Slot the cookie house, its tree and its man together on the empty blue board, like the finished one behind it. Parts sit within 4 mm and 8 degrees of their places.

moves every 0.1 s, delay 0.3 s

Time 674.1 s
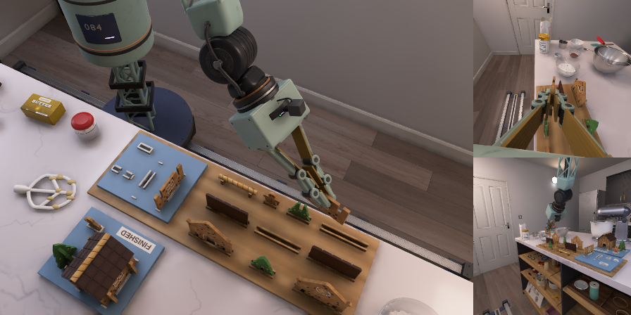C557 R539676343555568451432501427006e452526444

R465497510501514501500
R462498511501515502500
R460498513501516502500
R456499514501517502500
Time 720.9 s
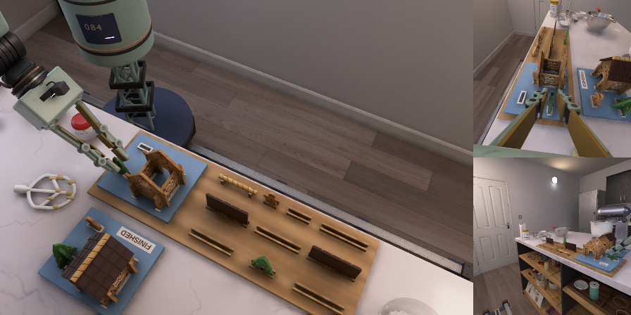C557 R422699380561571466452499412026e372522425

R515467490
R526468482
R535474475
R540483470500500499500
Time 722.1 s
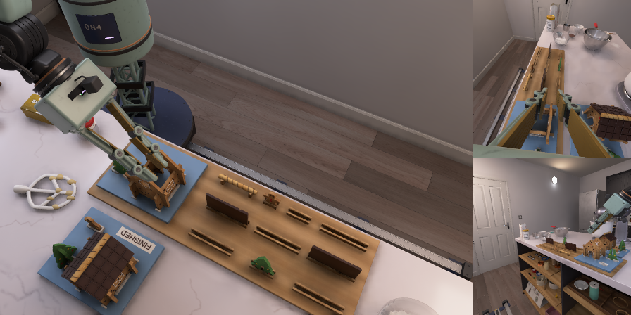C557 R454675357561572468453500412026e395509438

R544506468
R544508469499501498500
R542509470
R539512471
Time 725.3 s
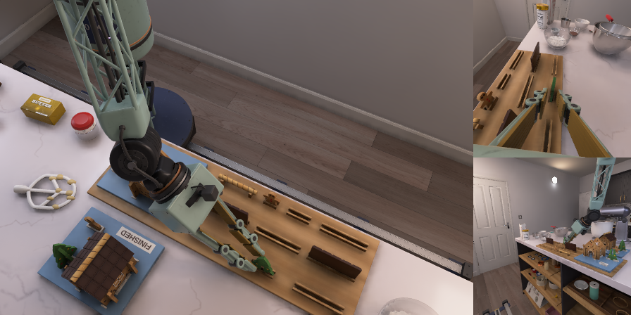C557 R504708321562571466452500412026e429551413

R500500500500500500500
R500500500
hold
hold
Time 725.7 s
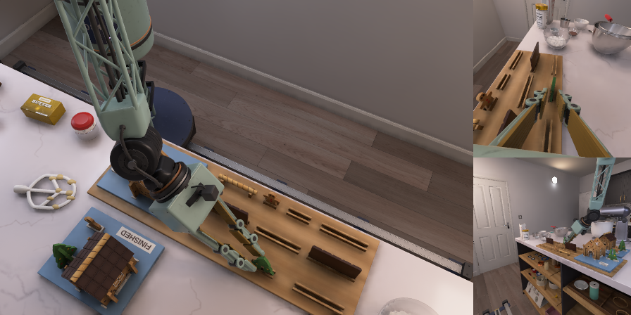C557 R504708321562571466451500413022e429551414

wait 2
R500493500
R500486500
R500480500
R500480500
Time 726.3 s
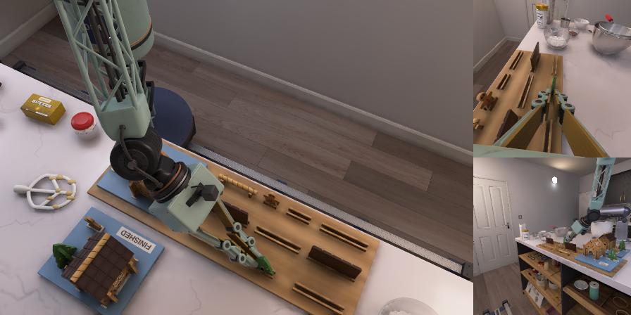C557 R504708321562571466452500412007e429551414

R501484500
R501488500
R500494500
hold
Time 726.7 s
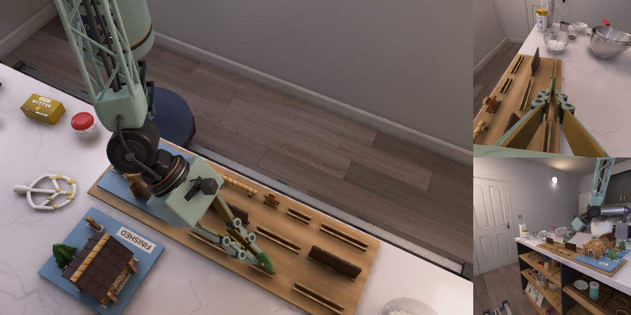C557 R504701321562571466451500413007e428546416

hold
hold
R496492504500503500500
R490484509500506500500
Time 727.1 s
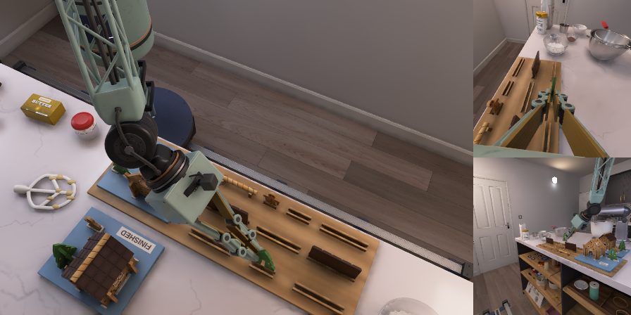C557 R504697321562571466452500412007e427544417

R483478516500510500500
R477480520500514500500
R474483523500515500500
R473484523500515501500
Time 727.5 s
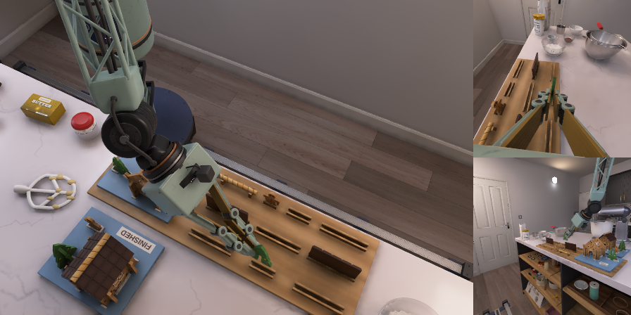C557 R501693324560570462447500415007e427540420

R473487522501515501500
R474488523502516501500
R474488523501516501500
R473488523501516501500
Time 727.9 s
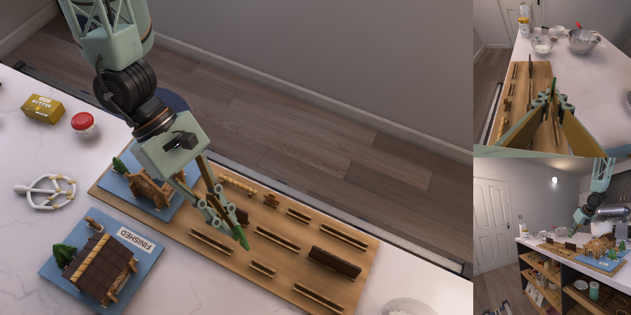C557 R491686333551569450430500429007e426527430

R471488524501517502500
R470488525501518502500
R470488527501519502500
R468488527501520501500
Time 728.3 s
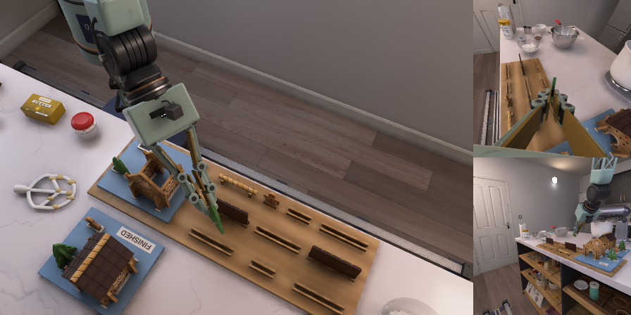C557 R480681342539570440416501446007e426517439

R466488527501520501500
R466489528500521502500
R466489528500521502500
R467490529500521502500
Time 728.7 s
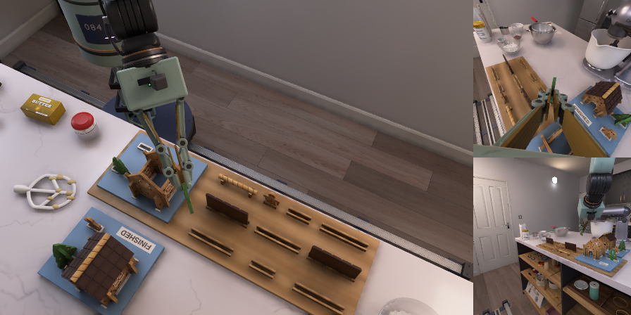C557 R467675353523570433405502470007e428508450

R466492528501521502500
R466495529501522502500
R466497529501522501500
R467500529500521501500
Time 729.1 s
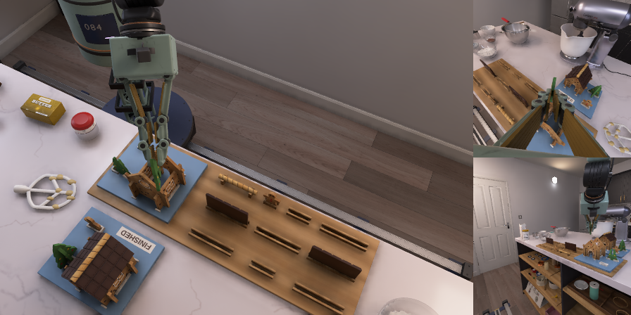C557 R453671365503570429400501497007e430501459

R468504526500520502500
R471509524501518502500
R475515521501517502500
R478521518501514502500
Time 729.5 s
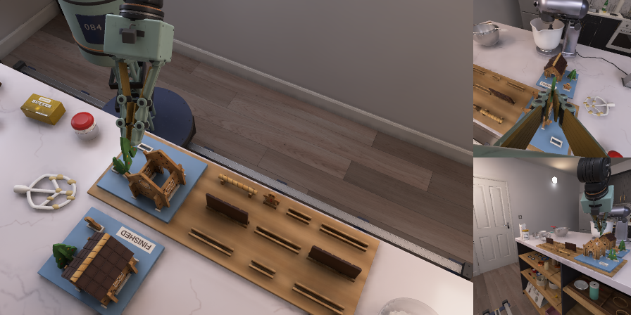C557 R439670377484571431403502525007e432498466

R485528513500510501500
R491529508500507501500
R496525503
R499517501
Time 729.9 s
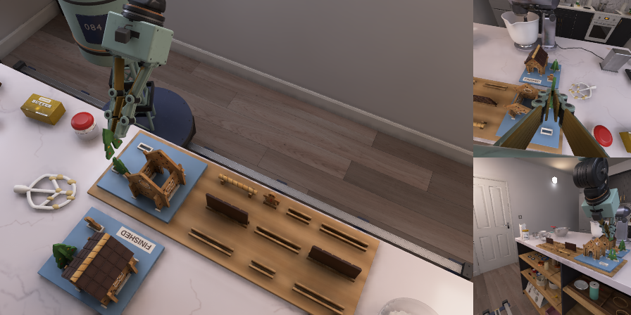C557 R429676386470571436410501544007e437501465

hold
hold
hold
hold
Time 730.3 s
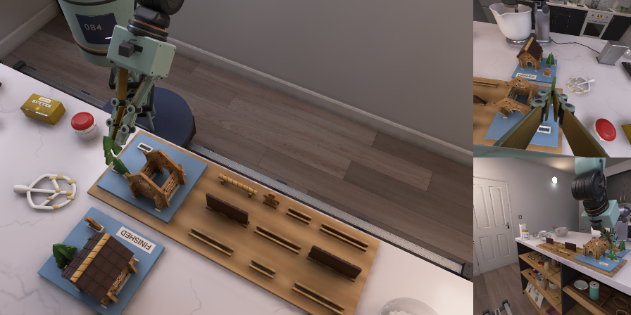C557 R427685387466570438412500548007e444509457

hold
hold
hold
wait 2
R501501500
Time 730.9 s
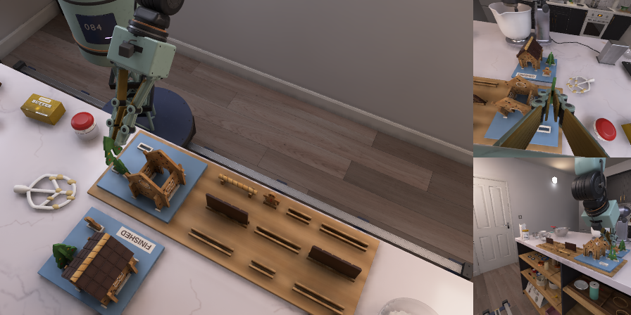C557 R427685387466571438412500548007e444509457

R501502499
R502503499500501500500
R501504499
R500505500
R499506500
R500506501
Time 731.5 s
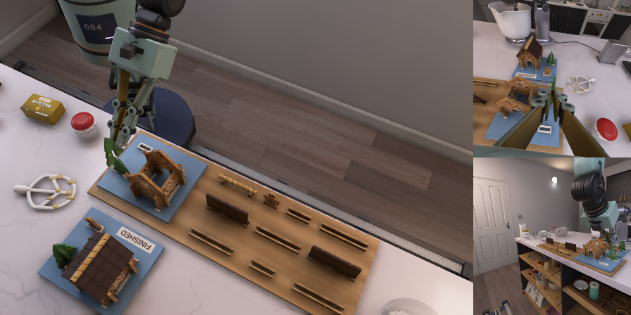C557 R428686387466571438412500548007e444510457

R500506501
R500505500
R500506500
R500505500
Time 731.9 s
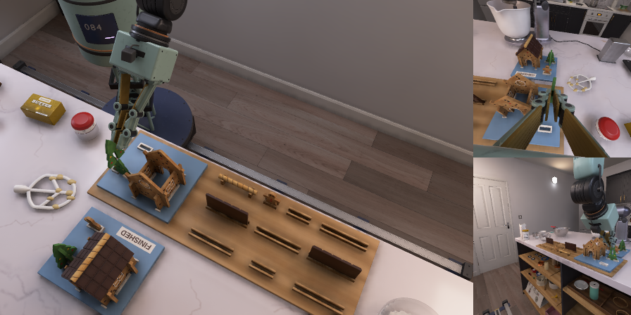C557 R428688387466571438413500548007e446512455

R500505500
R500505500
R500506500
R500506500
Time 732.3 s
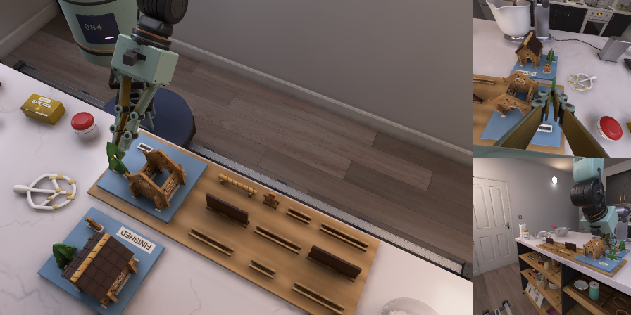C557 R428691387466571438412500548007e447514453

R500506500
R500505500
R500505500
R500505500
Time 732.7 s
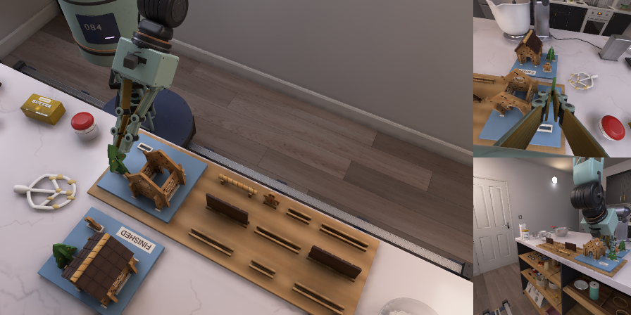C557 R428693387466571438413500548007e448516452

R500506500
R500506500
R500506500
R500505500
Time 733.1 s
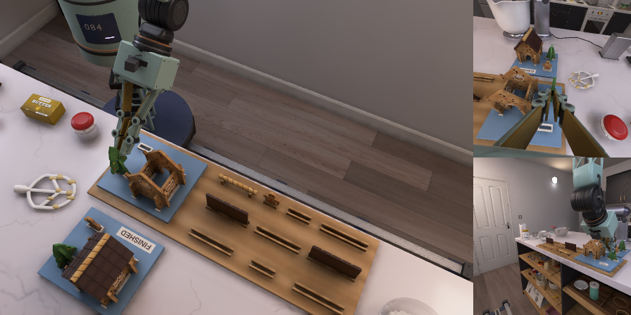C557 R428695387466571438413500548007e449518450

R500505500
R500506500
R500506500
R500505500
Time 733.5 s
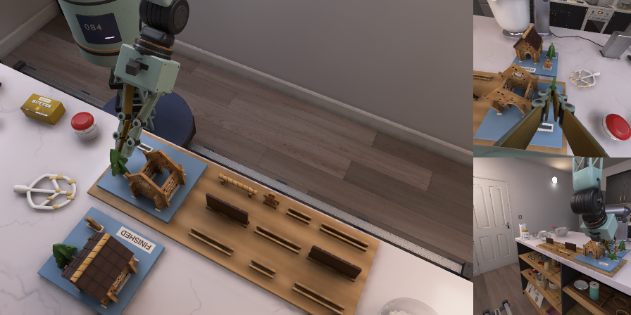C557 R428698387466571438413500548007e450520449

R500505500
R500506500
R500506500
R500505501
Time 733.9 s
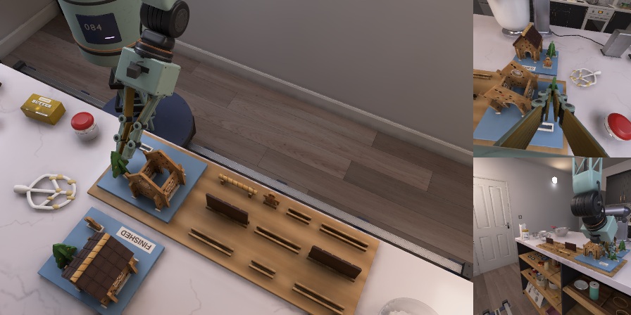C557 R428700387466571438413500548007e451522447

R500505500
R500506500
R500506500
R500505500
